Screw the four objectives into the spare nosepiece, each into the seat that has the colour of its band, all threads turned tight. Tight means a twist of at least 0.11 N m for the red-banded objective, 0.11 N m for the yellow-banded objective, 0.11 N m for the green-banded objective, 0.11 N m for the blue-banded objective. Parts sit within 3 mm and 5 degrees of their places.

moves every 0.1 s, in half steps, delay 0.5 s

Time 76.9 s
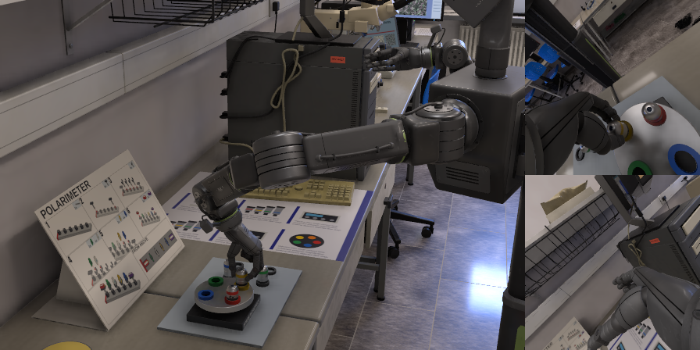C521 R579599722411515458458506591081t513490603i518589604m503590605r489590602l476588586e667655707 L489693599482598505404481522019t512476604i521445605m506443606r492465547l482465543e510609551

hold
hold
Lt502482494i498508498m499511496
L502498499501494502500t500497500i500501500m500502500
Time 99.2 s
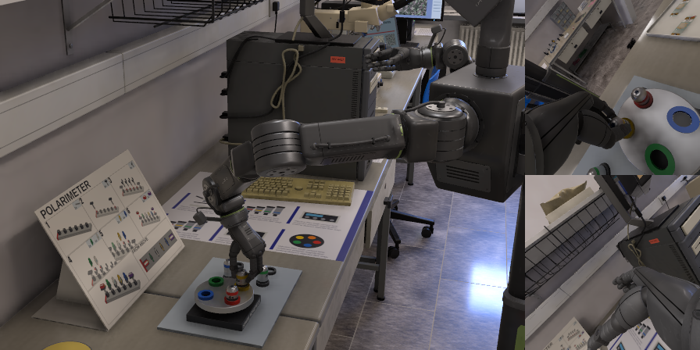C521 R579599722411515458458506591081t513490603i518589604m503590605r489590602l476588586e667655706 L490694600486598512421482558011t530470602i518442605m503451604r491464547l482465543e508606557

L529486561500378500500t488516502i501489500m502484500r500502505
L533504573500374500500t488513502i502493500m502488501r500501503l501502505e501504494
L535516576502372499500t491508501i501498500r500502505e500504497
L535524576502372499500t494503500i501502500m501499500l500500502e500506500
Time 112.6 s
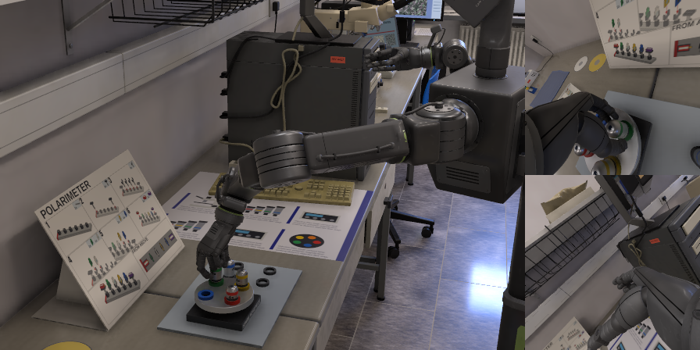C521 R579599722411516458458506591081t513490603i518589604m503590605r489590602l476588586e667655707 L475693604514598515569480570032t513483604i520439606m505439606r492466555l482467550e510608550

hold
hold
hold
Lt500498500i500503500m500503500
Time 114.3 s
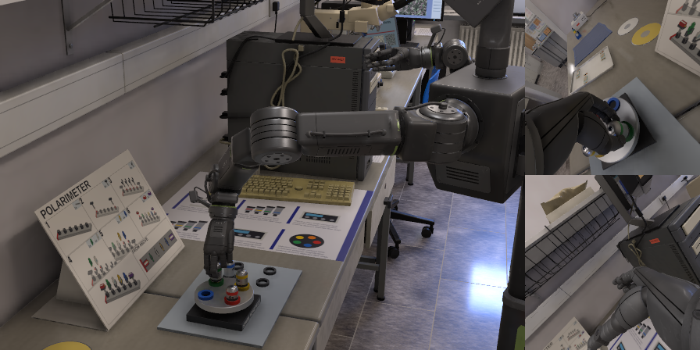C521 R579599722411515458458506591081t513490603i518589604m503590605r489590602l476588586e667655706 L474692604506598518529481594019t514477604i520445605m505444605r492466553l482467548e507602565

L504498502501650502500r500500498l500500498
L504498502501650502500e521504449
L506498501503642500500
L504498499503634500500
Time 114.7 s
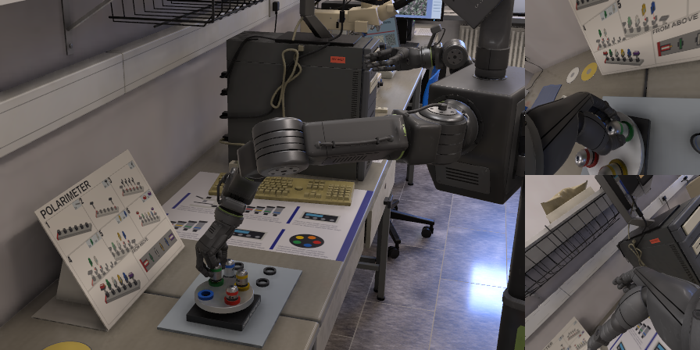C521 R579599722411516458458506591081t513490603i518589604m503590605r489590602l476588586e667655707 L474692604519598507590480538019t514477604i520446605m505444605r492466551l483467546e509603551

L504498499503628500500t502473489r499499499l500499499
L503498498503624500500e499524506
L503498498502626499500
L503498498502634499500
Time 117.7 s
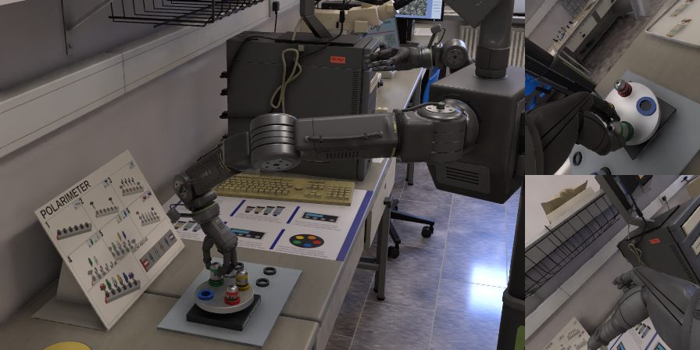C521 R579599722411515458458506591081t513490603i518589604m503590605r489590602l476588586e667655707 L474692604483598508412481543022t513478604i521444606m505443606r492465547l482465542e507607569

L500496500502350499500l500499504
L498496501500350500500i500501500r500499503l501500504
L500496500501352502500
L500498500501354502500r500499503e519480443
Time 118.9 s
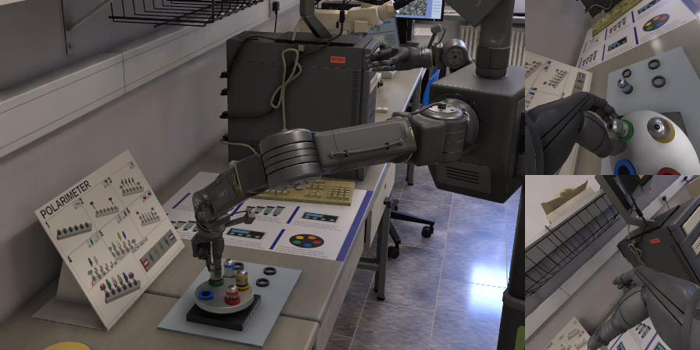C521 R579599722411515458458506591081t513490603i518589604m503590605r489590602l476588586e667655706 L474693603508598481536479409031t512483604i520439605m505439605r492466555l482467550e513604539

L500498497498348501500
L502500496497348500500e473494581
L505502496497348500500e469472604
L505500496497348500500e473458606
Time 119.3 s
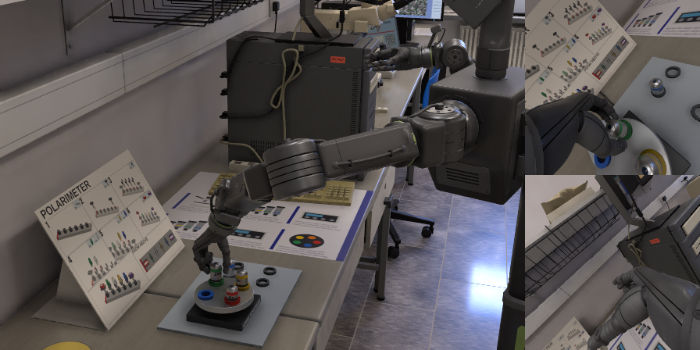C521 R579599722411516458458506591081t513490603i518589604m503590605r489590602l476588586e667655707 L475693604519598492589479460031t512483604i520439605m505439605r492466556l482467550e515608537

L503496498496348501500e480460603
L503494498497348500500e487474592
L503494498496366498500e492482579
L502496499499410498500
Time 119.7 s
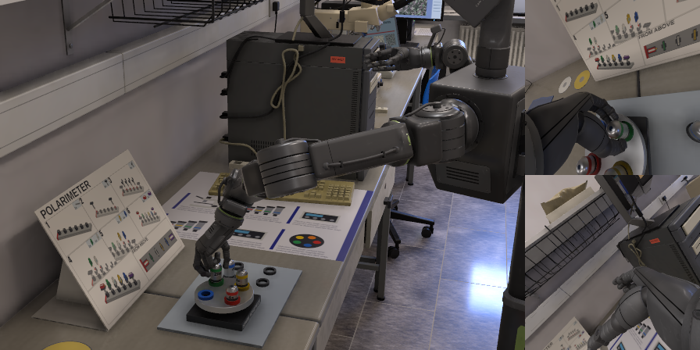C521 R579599722411515458458506591081t513490603i518589604m503590605r489590602l476588586e667655706 L474692604519598508592480534031t512483604i520439605m505439605r492467556l482467550e511610546

L502498499
hold
hold
hold
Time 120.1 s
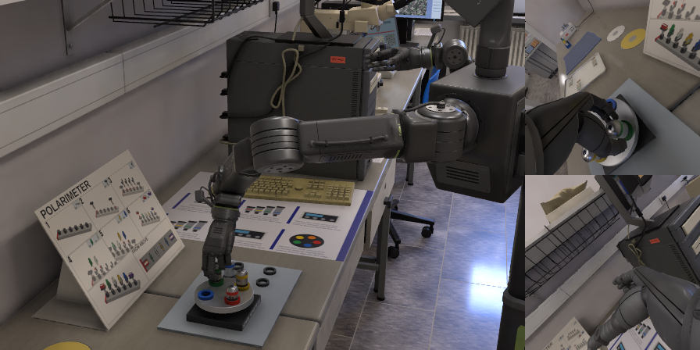C521 R579599722411515458458506591081t513490603i518589604m503590605r489590602l476588586e667655706 L475693604504598519522480595031t512483604i520439605m505439605r492467556l482467550e507604562

Lt500496500i500503500m500504500
L502498499t500495500i500504500
L502498499500502500500m500504500
L502498499500506500500t500496500i500504500m500504500
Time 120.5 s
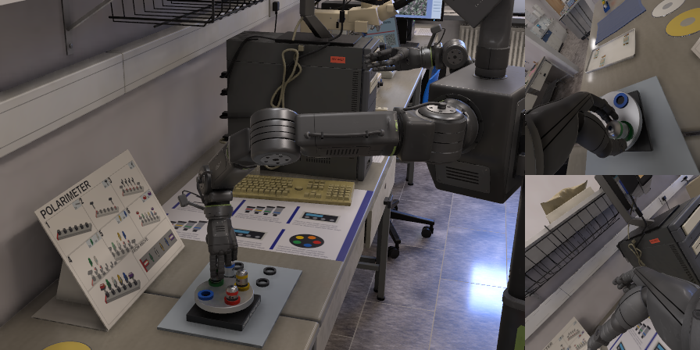C521 R579599722411516458458506591081t513490603i518589604m503590605r489590602l476588586e667655706 L474693604497598519484481597031t512483604i520439605m505439605r492467556l482467550e507603567

L502498499500518500500t500496500m500504500
L502498499500534500500t500501500i500499500m501500500
L499498498500572500500t501489497i499504499m500504498r500500499e502480489
L499500498500610500500t502479493i499509498m500509496r500500497l500500498
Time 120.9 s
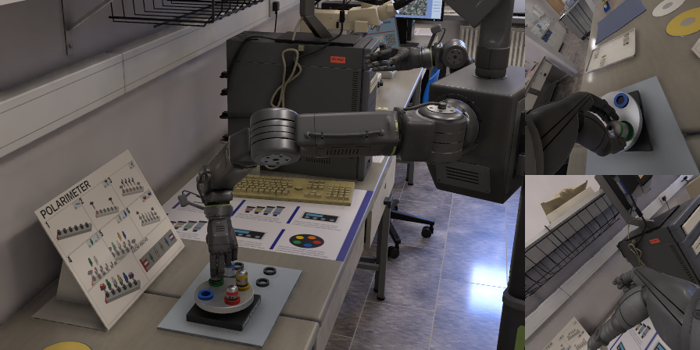C521 R579599722411515458458506591081t513490603i518589604m503590605r489590602l476588586e667655706 L474693604497598519484481597025t512479604i520442605m505442605r492467556l482467550e507603568

L497500500501638502500t502479492i499510497m500510496
L500500500501648502500t502478492i499510497m500511496e507504427
Re498500501 L501500502501650502500t502476490i498511496m500512495r500500498l500500498e516528402
L501498502500650500500t502473489i498512496m499514494r500500498e523544392
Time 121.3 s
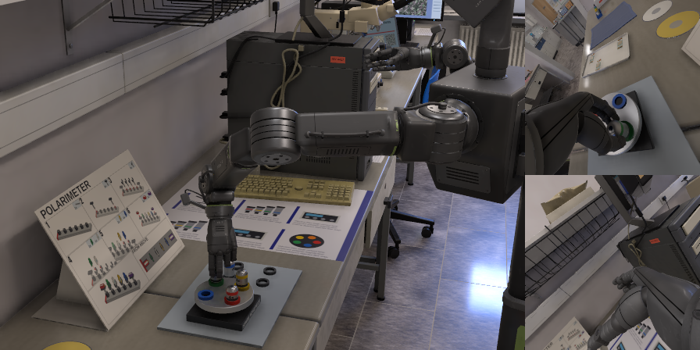C521 R579599722411515458458506591081t513490603i518589604m503590605r489590602l476588586e667655706 L475692604500598519496481598023t513479605i520442605m505443605r492467556l482467550e507603567

L500498503501650502500t502474489r500500498l501500498
L501498502503650500500r500500498l501499498e529524413
L501498502503650500500r500500498
L503498500502648499500
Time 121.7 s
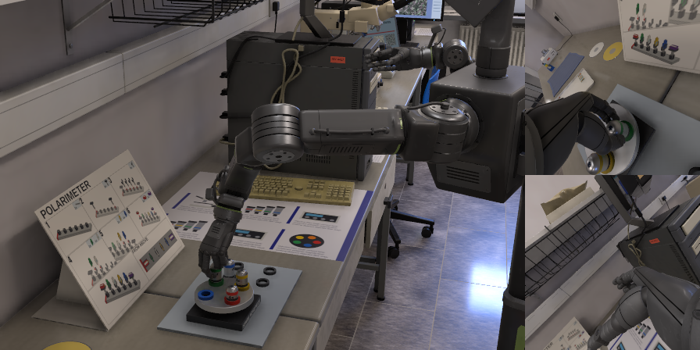C521 R579599722411515458458506591081t513490603i518589604m503590605r489590602l476588586e667655706 L475693604513598514566481573020t513476604i520444605m505443605r492467553l482467548e508599560

L503498500501640502500r500499498l500500498
L503498500503630500500
L503498500503624500500e504512495
L503498500502622499500
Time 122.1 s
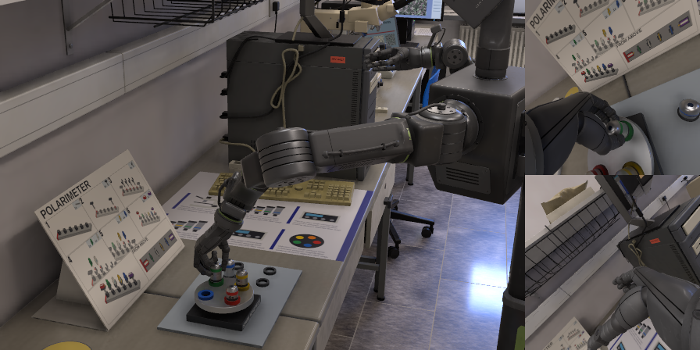C521 R579599722411515458458506591081t513490603i518589604m503590605r489590602l476588586e667655707 L475693604519598499598481495019t513476604i520444605m504444605r492467551l483466545e511605544

L503498500500624500500r499499499l500499499
L503498500502632499500
L503498500502642499500
L504498499502648499500
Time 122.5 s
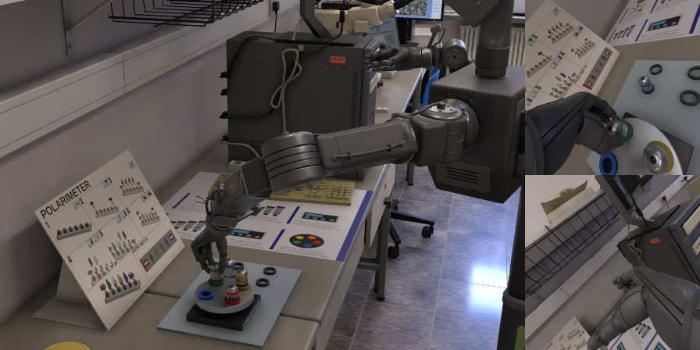C521 R579599722411515458458506591081t513490603i518589604m503590605r489590602l476588586e667655706 L475693604513598485564480425019t513475604i520444605m504444605r492466549l482466543e514605537

L504498499502650499500t500475490i498513496r500499499e476522578
L506498498500652497500
L503498498499652498500e475502599
L503498498499652498500e479484601
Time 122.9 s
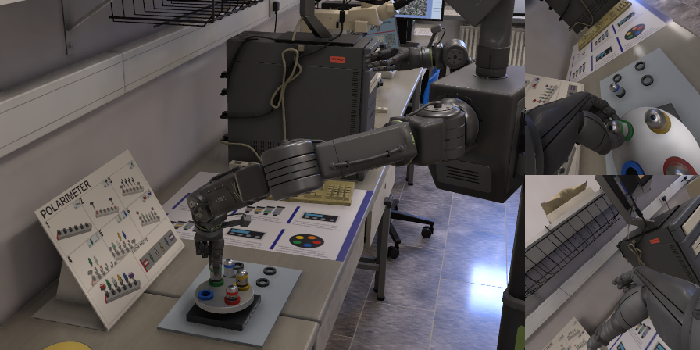C521 R579599722411515458458506591081t513490603i518589604m503590605r489590602l476588586e667655706 L474693604499598480497480402019t514475604i520443605m504444605r491465548l482465543e514609539

L503498498499650498500e483464600
L502498496497650500500e487458592
L500498497497638500500e494460575
L500498497497596500500
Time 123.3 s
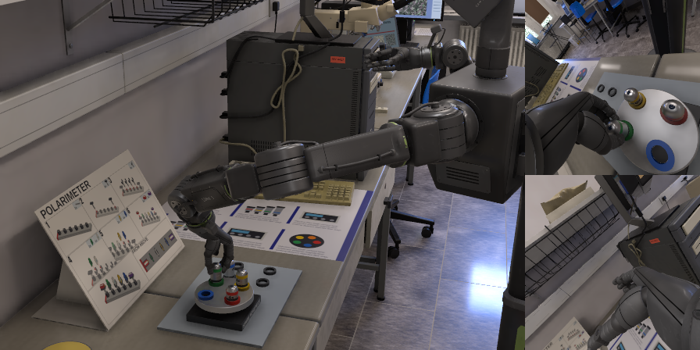C521 R579599722411516458458506591081t513490603i518589604m503590605r489590602l476588586e667655706 L474693604484598489422481440019t513475604i520443605m504444605r491464547l482465542e511614549

L502498499497550500500
hold
L502498499500504500500t500474489
hold
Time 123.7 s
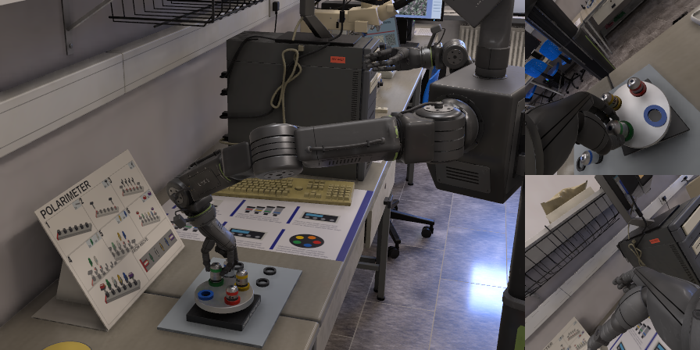C521 R579599722411515458458506591081t513490603i518589604m503590605r489590602l476588586e667655706 L474693604482598505404481521019t513476604i519444605m504444605r491464547l482465542e508609565

hold
Lt501476490
L504498499501498502500t500488497i500506499m501506498
L504498499501494502500t501500500i500499500m499500500
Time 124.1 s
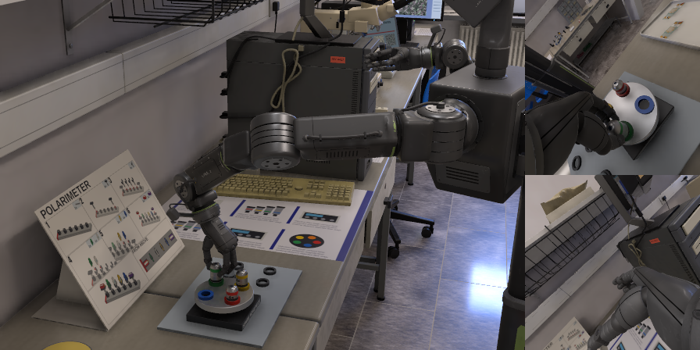C521 R579599722411515458458506591081t513490603i518589604m503590605r489590602l476588586e667655706 L474693604484598509416482551019t513476604i519444605m504444605r491464547l482465542e507606570

L503498500501484502500t500501500m500499500
L502498499500466500500t500501500i499498500m500498500
L503498500500428500500t500501500i500498500m500497500e500508487
L503498500500390500500t500503500i500497500m500496500
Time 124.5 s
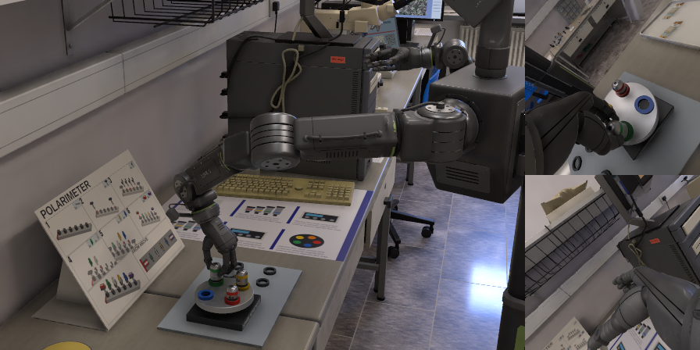C521 R579599722411515458458506591081t513490603i518589604m503590605r489590602l476588586e667655706 L474693604485598510416482551019t512476604i519444605m504444605r491464547l482465542e507606570

L501498502500362500500i500497500m500498500
L500498500500352500500i500499500
L500498500500348500500t500503500m501500500r500502502l500501502e512508416
L500498500502348499500r500502505l501502503
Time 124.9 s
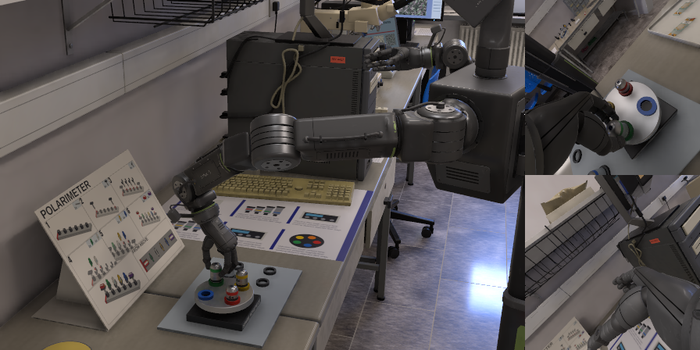C521 R579599722411515458458506591081t513490603i518589604m503590605r489590602l476588586e667655706 L474693604483598508410481540024t512478604i519442605m504442605r491464547l482465542e507606569

L500498500502348499500t501501500r500501504l500502505
L500498500503348500500m501499500r500500503l500501503
L500498500503350500500i500499500r500499503e523486425
L500498500503354500500l500500501e523486435
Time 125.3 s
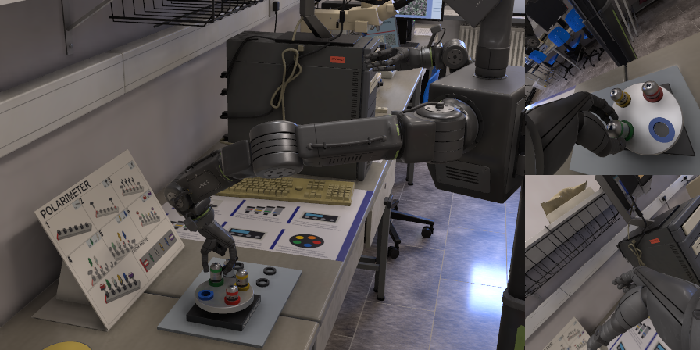C521 R579599722411515458458506591081t513490603i518589604m503590605r489590602l476588586e667655706 L474693604482598493408481466029t512481604i520439605m504440605r491464547l482465542e508608562

L500496500503364500500r500500503l500500501
Re498500501 L501496502503372500500l500500501e513492468
L502496503503374500500l501500501e515520471
L501498502503368500500l501500501
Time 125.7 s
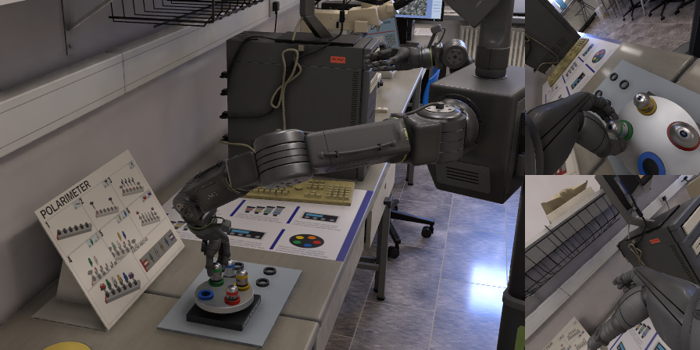C521 R579599722411515458458506591081t513490603i518589604m503590605r489590602l476588586e667655706 L474693603492598481458480412030t512482604i520440605m505439605r492466551l482467547e510607548

L496498498501360502500r500500501l500500501
L495496496500352503500l500500502
L498498497500350503500
L498498497500348503500e480518553
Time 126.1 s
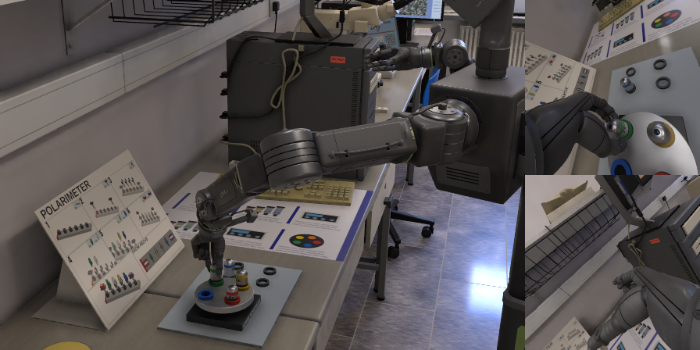C521 R579599722411515458458506591081t513490603i518589604m503590605r489590602l476588586e667655707 L475693603509598482543479412031t513482604i520439605m505439605r492466555l482467548e513604539

L500498497500348503500e475512569
L503498498498348501500e472492582
L505498496497348500500e469470601
L505498496496348498500e472458609
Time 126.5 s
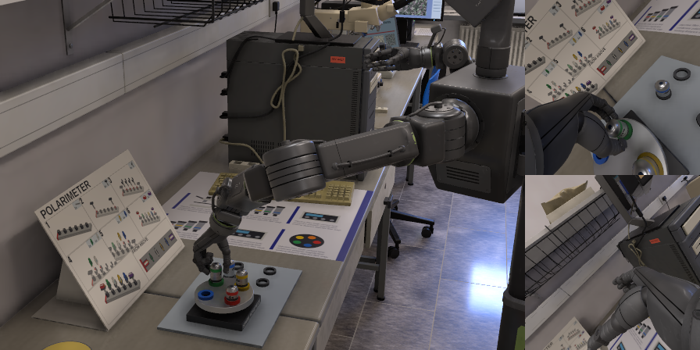C521 R579599722411515458458506591081t513490603i518589604m503590605r489590602l476588586e667655706 L475693604520598494593479471031t513482604i520439605m505439605r492466556l482467550e515608537

L502496496496348498500e480456606
L502496496497348500500e487470595
L503494498497366500500e493484573
L502496499497412500500
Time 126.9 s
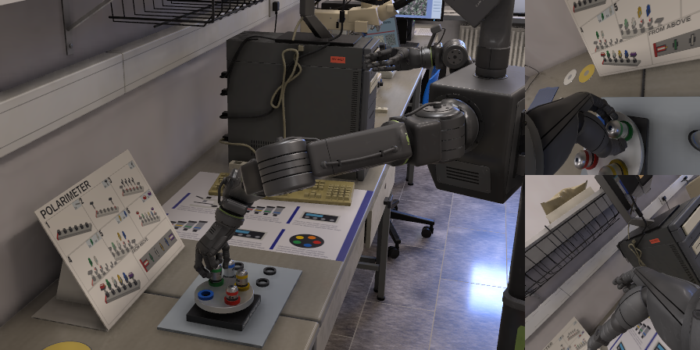C521 R579599722411516458458506591081t513490603i518589604m503590605r489590602l476588586e667655706 L475693604516598512582480553031t513482604i520439605m505439605r492466556l482467550e511610546

L502496499497458500500
hold
L502498499500498500500
hold
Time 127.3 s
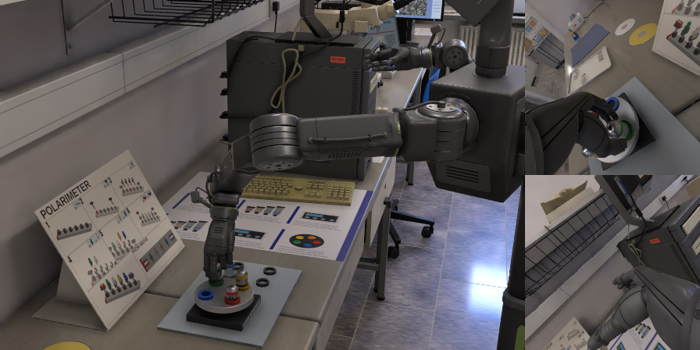C521 R579599722411515458458506591081t513490603i518589604m503590605r489590602l476588586e667655706 L475693604502598520511480597031t513482604i520439605m505439605r492466556l482467550e507604562

Lt500499500m500501500
Lt500496500i500504500m500504500
hold
L502498499500502500500t500496500m500504500
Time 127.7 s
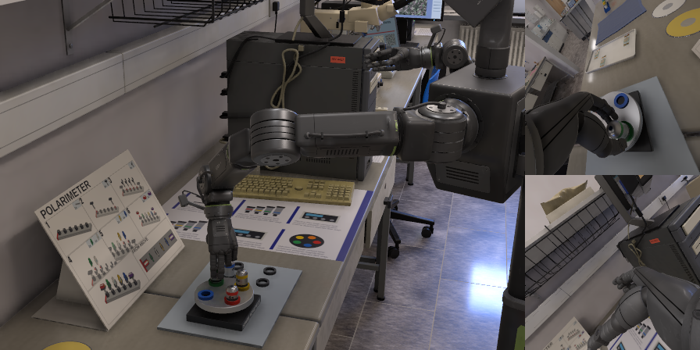C521 R579599722411515458458506591081t513490603i518589604m503590605r489590602l476588586e667655706 L474693604497598518484481597031t513482604i520439605m505439605r492466556l482467550e507603568

L502498499500504500500t500496500i500504500m500504500
L502498499500514500500m500505500
L502500499500528500500t500499500i500499500m500501500
L499500498501564502500t501487497i499504499m500505498r500500498l500500499e503484490
L499500498501604502500t502476491i499510497m499510495l501500498
L499500498500634500500t502472488i499514496m499513494r500500497
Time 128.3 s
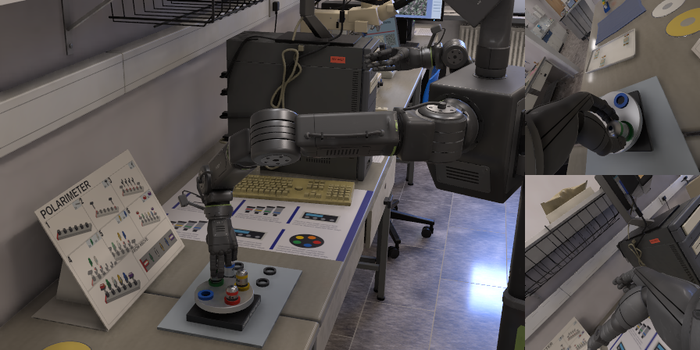C521 R579599722411515458458506591081t513490603i518589604m503590605r489590602l476588586e667655706 L474693604497598519484481597024t513479604i520442605m505442605r492466556l482467550e507603568

L500500500500646500500l501500498e506500432
Re497500502 L501498502502650499500t501473489i498513496m500515494r500500498l501500498e513524408
Re497500502 L501498502503650500500i498513496r500500498e522542390
L500498500503650500500r500500498l500500498e527538397
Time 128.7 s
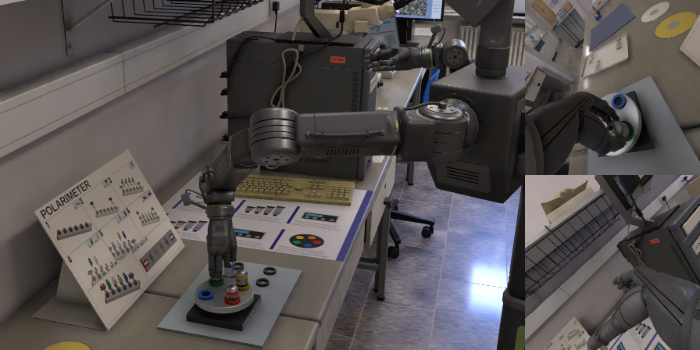C521 R579599722411515458458506591081t513490603i518589604m503590605r489590602l476588586e667655706 L474693604500598519499481598022t513478605i520443605m505443605r492466555l482467550e507602567

L501498502501650502500r500500498l500500498
L501498502501650502500
L503498500501650502500r500500498l500500498e522504446
L503498500503644500500
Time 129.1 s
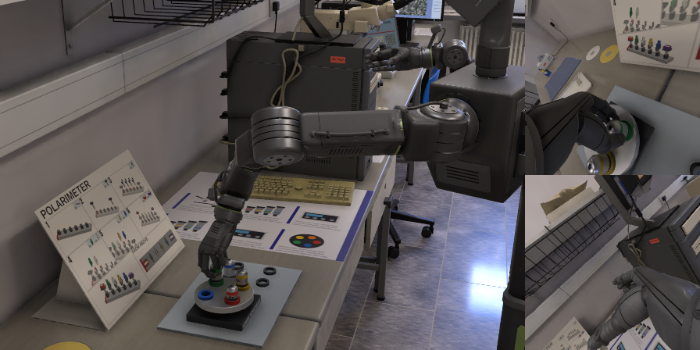C521 R579599722411515458458506591081t513490603i518589604m503590605r489590602l476588586e667655706 L475693604514598513570481568019t514475604i520444605m504443605r492466553l483467548e508601557

L503498500503636500500
L503498500503628500500r500499498l500499499
L503498500501622502500e501520502
L502498499501622502500
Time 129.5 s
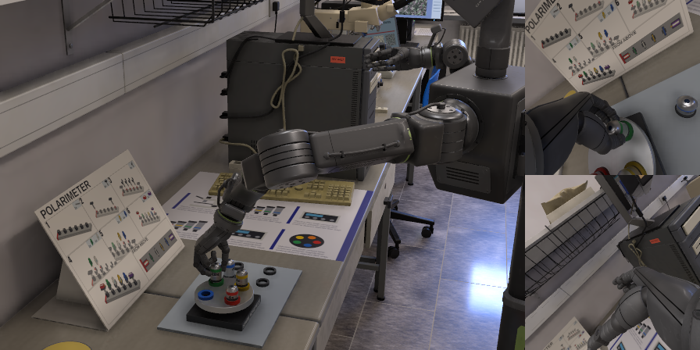C521 R579599722411515458458506591081t513490603i518589604m503590605r489590602l476588586e667656706 L475693604519598497598480490019t514476604i520444605m504444605r492466550l483467545e512605542

L502498499502628499500
L502498499502640499500
L504498499500646497500t500474489r499499499l500499500
L504498499502650499500e475524579
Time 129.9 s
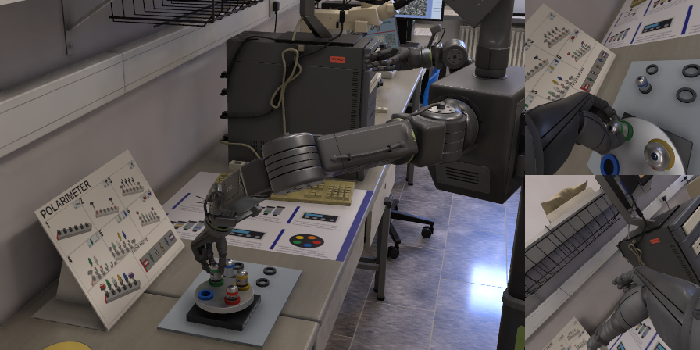C521 R579599722411516458458506591081t513490603i518589604m503590605r489590602l476588586e667656706 L475693604512598484559480422019t514475604i520444605m504444605r492466549l482467544e514605537

L504498499500652497500
L503500498500652500500e477502595
L503500498500652500500e479486599
L503498498498650501500e481470597
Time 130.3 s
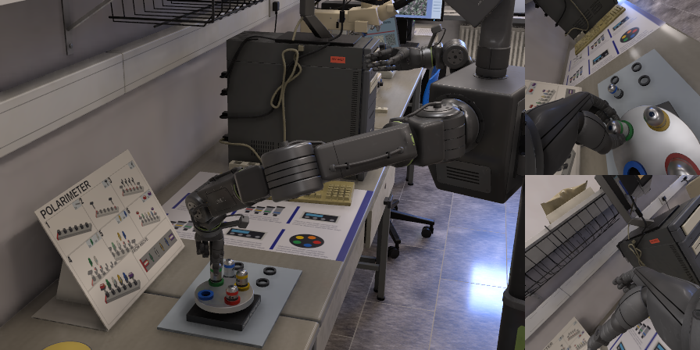C521 R579599722411515458458506591081t513490603i518589604m503590605r489590602l476588586e667655706 L475693604498598480490480402019t514475604i520444605m504444605r492465548l482466543e513611540

L502498496497650500500e487460592
L500498497497646500500e492462579
L500498497497608500500t499473489m501514494r500499500
hold
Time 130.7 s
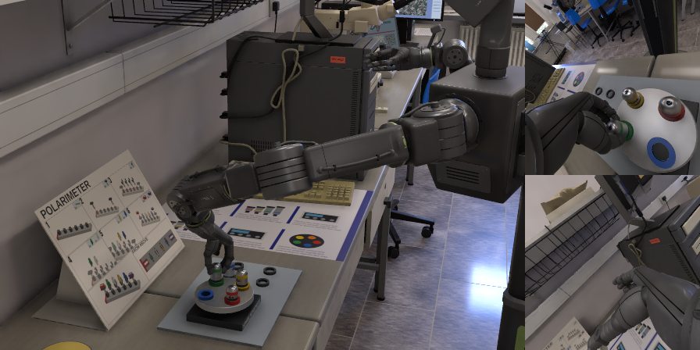C521 R579599722411516458458506591081t513490603i518589604m503590605r489590602l476588586e667655706 L474693604484598490419481445019t514475604i520444605m504444605r491464547l482465543e510614553

L502498499498520501500
Lt500475490i498512496m500514494l500500499
L502498499t500481493i498509497m500511496
hold
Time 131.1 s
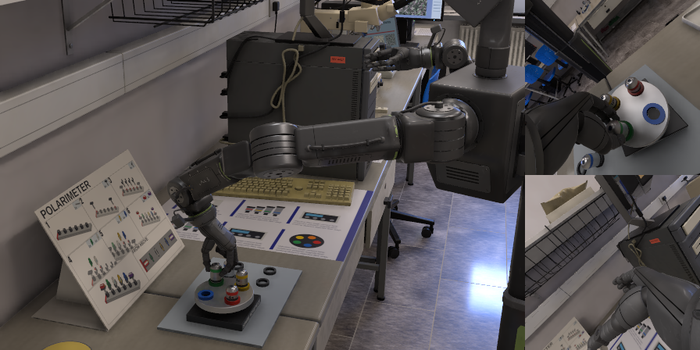C521 R579599722411516458458506591081t513490603i518589604m503590605r489590602l476588586e667655706 L474693604482598506406481527019t514476604i520445605m504444605r491464547l482465543e507608567

Lt500489497i499505499m500506498
L502498499501498502500t500499500i500501500m500501500l500500501
L502498499501492502500t500501500i500499500m500499500
L503498500500478500500t500501500i500499500m500498500
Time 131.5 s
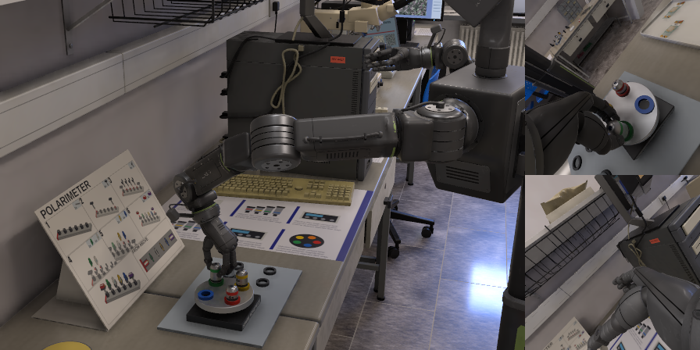C521 R579599722411515458458506591081t513490603i518589604m503590605r489590602l476588586e667655706 L474693604484598510416482550019t511476604i521445605m506443605r491464547l482465543e507607570

L503500500500452500500t500501500i500498500m500498500e500504497
L503500500500414500500t500502500i500497500m500497500
L502498499500380500500t501505500i500495500m500497500r500500501l500500501e499506468
L503498500500362500500i499496500m500498500r500503503l501502503
L501498502500356500500t501503500i499499500r500501503l501502504e509512426
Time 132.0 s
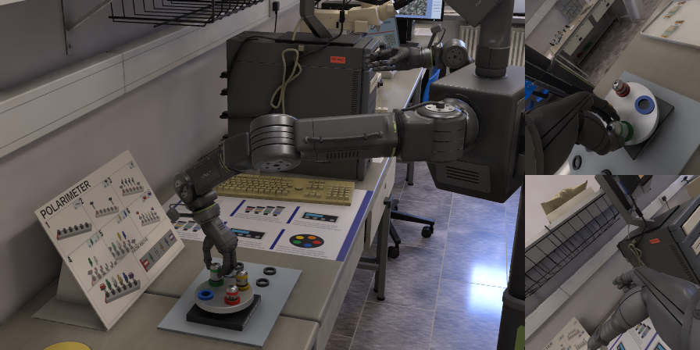C521 R579599722411515458458506591081t513490603i518589604m503590605r489590602l476588586e667655706 L474693604484598510415481549022t511478605i521444605m506442605r491463547l481465543e507607569

L501498502502354499500r500502505l501501502
L500498500502354499500l500500501
L499498498502354499500r500501504l500500501
L499496498503354500500
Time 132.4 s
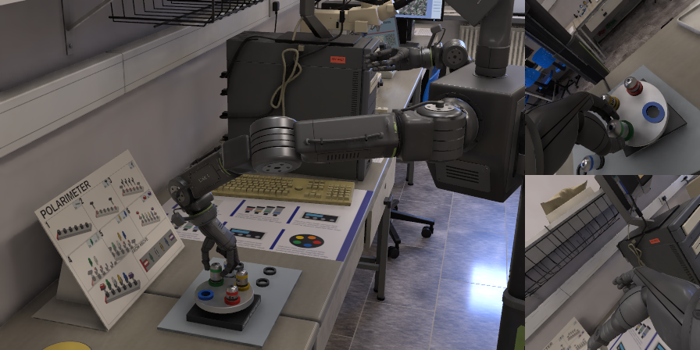C521 R579599722411515458458506591081t513490603i518589604m503590605r489590602l476588586e667655706 L474693604481598502402481511028t511480604i521440605m506439605r491463547l481465543e507607567

L500496500503354500500l501500501e523484427
L500496500503358500500r500500501l501500501e521488439
L501496502503368500500l501500501
L501498502503376500500l500500501e514490472
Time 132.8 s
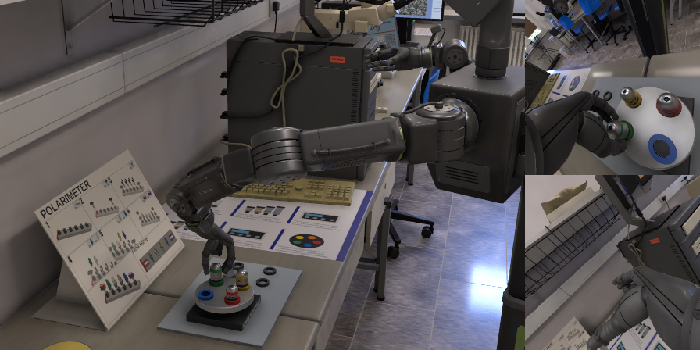C521 R579599722411515458458506591081t513490603i518589604m503590605r489590602l476588586e667656706 L474693604486598486427480435031t512483604i520439605m506439605r491466552l482467546e509608554

Re506496501 L502498503503378500500l500500502e512508476
L501498502503376500500
L499498498501370502500
L498498497501362502500
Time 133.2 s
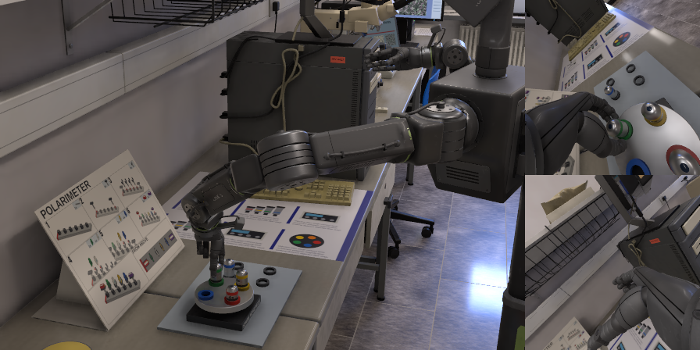C521 R579599722411515458458506591081t513490603i518589604m503590605r489590602l476588586e667655706 L474693603501598480501480402031t512483604i520439605m506439605r491466555l482467548e512606541

L496498498500356503500
L498498497500354503500
L500498497498354501500e477510563
L502500496498354501500e474500578
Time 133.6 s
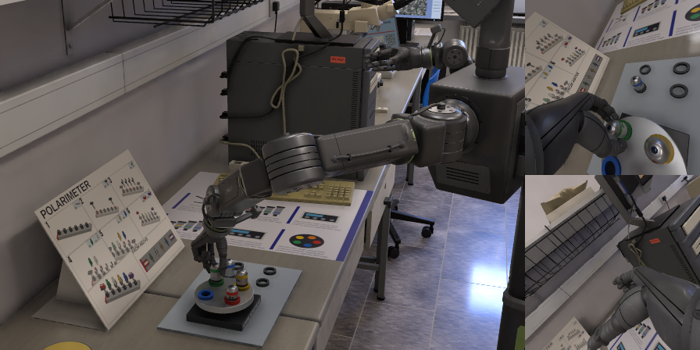C521 R579599722411515458458506591081t513490603i518589604m503590605r489590602l476588586e667655707 L475693604514598485565480427031t512483604i520439605m506439605r491466555l482467550e514606537

L503498498497354500500e472480592
L505498496497352500500e473470601
L505496496497352500500e479466599
L504496495497354500500e484474592
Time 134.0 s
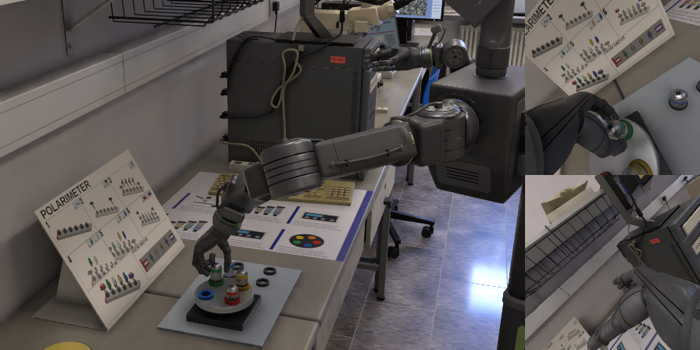C521 R579599722411515458458506591081t513490603i518589604m503590605r489590602l476588586e667655706 L475693604520598500598480497032t512483604i520439605m506439605r491466555l482467550e513609540

L503496498497382500500e491482574
L502496499499428498500
hold
hold
